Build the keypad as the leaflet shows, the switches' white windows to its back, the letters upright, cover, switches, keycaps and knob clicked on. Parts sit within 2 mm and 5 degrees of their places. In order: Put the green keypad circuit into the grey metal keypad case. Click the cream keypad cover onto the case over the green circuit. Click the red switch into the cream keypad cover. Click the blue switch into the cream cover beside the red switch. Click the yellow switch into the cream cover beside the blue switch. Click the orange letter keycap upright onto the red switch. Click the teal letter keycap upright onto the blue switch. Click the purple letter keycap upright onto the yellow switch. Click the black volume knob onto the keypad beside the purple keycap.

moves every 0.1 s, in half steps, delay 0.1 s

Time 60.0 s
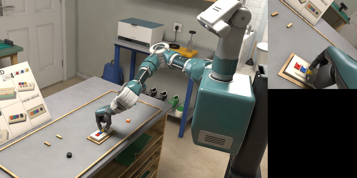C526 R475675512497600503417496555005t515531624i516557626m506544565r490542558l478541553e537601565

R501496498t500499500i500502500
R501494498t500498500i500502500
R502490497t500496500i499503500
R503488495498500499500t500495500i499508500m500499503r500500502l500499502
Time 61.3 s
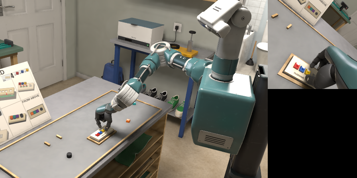C526 R475673512498600501417498555007t515531624i515563625m507544574r491540566l479539560e538600565

R502502497t500504500i500496500
Rt500504500i501496500
R501502498t500504500i501495500
R501504498t500504500i501496500
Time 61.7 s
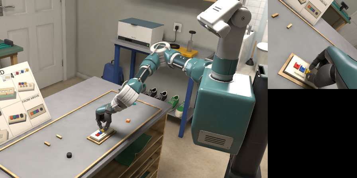C526 R475673511498600501417498555000t515536624i516558625m507544574r491540566l479539560e538600565

R501506498t500504500i500496500
R501508498t500504500i500495500
R501510498t500504500
R502516497t501505498i501496498l500500499
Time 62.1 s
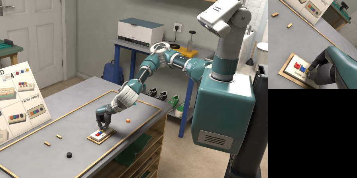C526 R475674512498600501417497555000t515539625i516554626m506544574r491540566l479539560e538601565

R502520497t501507497i501494497m500500498r500501498l500500498
Rm500500497r500500497l500500497
Rt501510498i501492498m500500497
Rt501508498m500500497r499500497l500500498
